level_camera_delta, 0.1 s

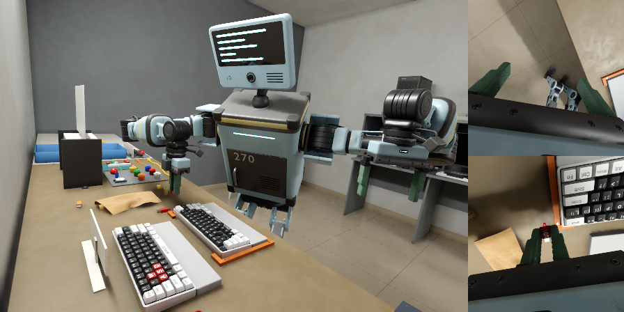R -181 298 792, 0 100 0, 67 0 -74, 17. L 384 167 542, 0 100 -1, -100 0 8, 110. Base. Camera 375, 2 20 98, 100 -9 0

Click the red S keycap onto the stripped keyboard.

R538500461500502499496 L500500500500500500500 B500500500
